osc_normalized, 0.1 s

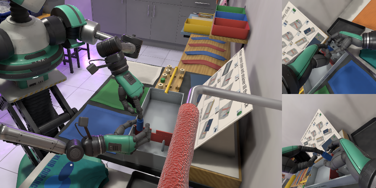R 617 75 155, -15 99 -4, 99 15 0, 34, tips 15 22 124, 24 71 125, 6 71 125, -10 40 66, -21 39 59. L 549 82 181, -13 -1 -99, -98 -17 13, 0, tips 33 -78 95, 29 -110 121, 5 -41 64, -10 -38 59, -22 -37 55. Base. Camera 969 -353 664, -53 63 -57, 75 66 4

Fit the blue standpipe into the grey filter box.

[0.000, 0.000, 0.000, 0.000, 0.000, 0.000, 0.46, 0.000, 0.000, 0.000, 0.000, 0.000, 0.000, 0.000, 0.000, 0.000, 0.000, 0.000, 0.000, 0.000, 0.000, 0.000, 0.000, 0.000, 0.000, 0.000, 0.000, 0.000, 1.00, 0.000, 0.000, 0.000, 0.000, 0.000, 0.000, 0.000, 0.000, 0.000, 0.000, 0.000, 0.000, 0.000, 0.000, 0.000, 0.000, 0.000, 0.000]
